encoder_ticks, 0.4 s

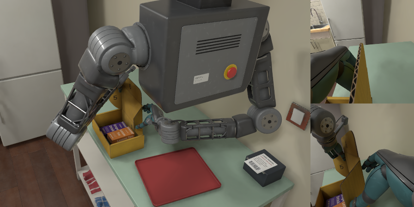R joints -25 13 -65 108 -94 -71 136, 264 42 179, 72 37 -59, 65 -65 38, 82, tips 14 -3 124, 21 94 126, 4 94 126, -13 95 122. L joints 13 27 -47 113 -6 -63 85, 504 49 197, 24 -42 -88, -94 -32 -11, 0, tips 14 -36 123, 20 -47 124, 4 -54 125, -12 -64 121. Torso joints 664. Base. Camera -599 487 865, 73 -43 -53, -48 -87 5
1768,2192,1310,3274,984,1239,3599,82,14,-3,124,21,94,126,4,94,126,-13,95,122,2200,2359,1514,3336,1977,1326,3010,0,14,-36,123,20,-47,124,4,-54,125,-12,-64,121,664,0,0,2048

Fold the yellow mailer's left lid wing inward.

1782,2178,1321,3268,999,1250,3586,76,15,2,125,21,94,126,4,94,125,-13,95,122,2199,2358,1514,3336,1975,1325,3012,0,18,-65,110,19,-29,115,5,-41,119,-12,-62,121,664,0,0,2048
